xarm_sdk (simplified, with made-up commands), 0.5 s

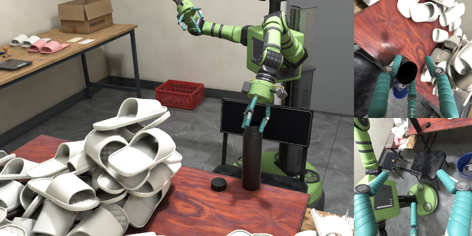R 424 -85 405, -9 82 -57, 99 3 -11, 102. L 527 670 246, 51 39 -77, 61 47 64, 56. Camera 1076 1669 826, -26 -86 -43, -95 31 -6
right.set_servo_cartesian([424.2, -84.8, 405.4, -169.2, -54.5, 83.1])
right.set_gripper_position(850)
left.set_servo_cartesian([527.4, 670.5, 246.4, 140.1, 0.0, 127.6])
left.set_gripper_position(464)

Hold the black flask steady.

right.set_servo_cartesian([428.6, -55.6, 391.8, -169.7, -56.7, 82.7])
left.set_servo_cartesian([527.6, 669.7, 282.3, 140.1, 0.2, 127.4])
left.set_gripper_position(330)
